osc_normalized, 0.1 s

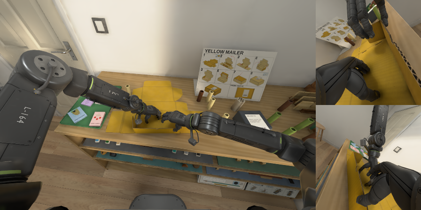R 436 -55 83, 19 28 -94, 53 77 34, 56, tips 13 5 105, 18 73 106, 3 73 105, -10 74 102, -23 75 92. L 514 27 15, 1 0 -100, -41 91 -1, 56, tips 13 -5 104, 17 -73 105, 3 -73 105, -10 -74 102, -23 -74 92. Base. Head 0 49. Camera 129 -1 583, 66 0 -75, 0 -100 0

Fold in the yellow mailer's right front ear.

[-0.063, 0.008, 0.068, 0.010, 0.000, 0.060, -0.37, 0.000, 0.000, 0.000, 0.000, 0.000, 0.000, 0.000, 0.000, 0.000, 0.000, 0.000, 0.000, 0.000, 0.000, 0.000, 0.000, 0.000, 0.000, 0.000, 0.000, 0.000, -0.01, 0.000, 0.000, 0.000, 0.000, 0.000, 0.000, 0.000, 0.000, 0.000, 0.000, 0.000, 0.000, 0.000, 0.000, 0.000, 0.000, 0.000, 0.000, 0.000, 0.000]
